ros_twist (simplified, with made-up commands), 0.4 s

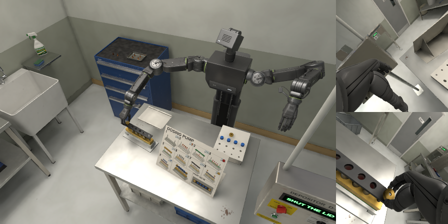R 607 -517 1032, 0 1 -100, 99 -13 0, 21, tips 12 22 104, 20 56 105, 5 56 105, -8 34 53, -18 33 48. L 391 412 1303, 0 0 -100, -100 0 0, 81, tips 13 10 103, 18 -89 104, 3 -90 105, -11 -90 102, -24 -88 86. Base. Camera 1322 306 2197, -58 -38 -72, -50 87 -5

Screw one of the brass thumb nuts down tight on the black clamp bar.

right_twist: {linear: {x: 0.000, y: 0.000, z: 0.000}, angular: {x: 0.00, y: 0.00, z: 0.00}}
right_gripper: {position: 0.006}
right_thumb: {thumb_x: 0.002, thumb_y: 0.005, thumb_z: -0.002}
right_index: {index_x: 0.000, index_y: -0.007, index_z: -0.002}
right_middle: {middle_x: 0.001, middle_y: -0.005, middle_z: 0.000}
right_ring: {ring_x: 0.000, ring_y: 0.000, ring_z: -0.008}
right_little: {little_x: -0.002, little_y: 0.000, little_z: -0.008}
left_twist: {linear: {x: 0.000, y: 0.000, z: 0.000}, angular: {x: 0.00, y: 0.00, z: 0.00}}
left_gripper: {position: 0.081}
left_thumb: {thumb_x: 0.000, thumb_y: 0.000, thumb_z: 0.000}
left_index: {index_x: 0.000, index_y: 0.000, index_z: 0.000}
left_middle: {middle_x: 0.000, middle_y: 0.000, middle_z: 0.000}
left_ring: {ring_x: 0.000, ring_y: 0.000, ring_z: 0.000}
left_little: {little_x: 0.000, little_y: 0.000, little_z: 0.000}
cmd_vel: {linear: {x: 0.000, y: 0.000}, angular: {z: 0.000}}
